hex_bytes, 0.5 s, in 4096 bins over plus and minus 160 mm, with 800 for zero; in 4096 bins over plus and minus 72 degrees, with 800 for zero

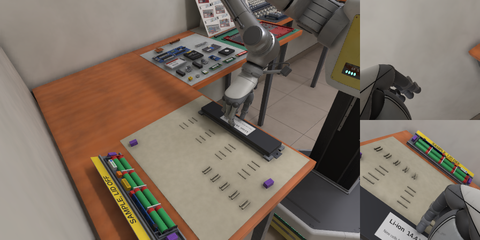R 143 489 546, 0 100 0, -79 0 -61, 18, tips 15 27 134, 17 75 135, 7 47 80, -11 44 71. L 341 223 61, 0 100 0, 79 0 61, 104, tips 9 10 133, 25 -112 135, 6 -113 135, -11 -113 131. Base. Camera 530, -6 65 75, 100 10 0

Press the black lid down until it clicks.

8087FF879800800800D24800800800800800800800800800800800800800800800800800800000800800800800800800800800800800800800800800800
